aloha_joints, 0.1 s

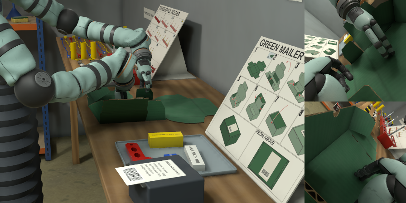R joints 30 25 -38 91 81 -76 -26, 426 -50 12, 12 2 -99, 8 100 3, 81, tips 12 -11 103, 17 85 106, 3 86 104. L joints 48 30 -50 66 115 -63 -47, 509 57 41, 3 -21 -98, -11 97 -21, 29, tips 13 -11 91, 13 -68 91, 5 -37 62. Torso joints 349. Base. Camera 284 -1376 446, 16 94 -29, 99 -17 0
[0.845, 0.526, -0.866, 1.157, 2.003, -1.094, -0.828, 0.36, 0.013, -0.011, 0.091, 0.013, -0.068, 0.091, 0.005, -0.037, 0.062, 0.527, 0.440, -0.670, 1.591, 1.411, -1.322, -0.453, 1.00, 0.012, -0.011, 0.103, 0.017, 0.085, 0.106, 0.003, 0.086, 0.104, 0.349, 0.000, 0.000, 0.000]

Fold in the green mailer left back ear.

[0.879, 0.443, -0.888, 1.052, 1.990, -1.112, -0.860, 0.35, 0.013, -0.011, 0.091, 0.013, -0.068, 0.091, 0.006, -0.037, 0.063, 0.534, 0.425, -0.687, 1.548, 1.393, -1.326, -0.456, 1.00, 0.013, -0.009, 0.104, 0.017, 0.087, 0.105, 0.003, 0.088, 0.105, 0.348, 0.000, 0.000, 0.000]
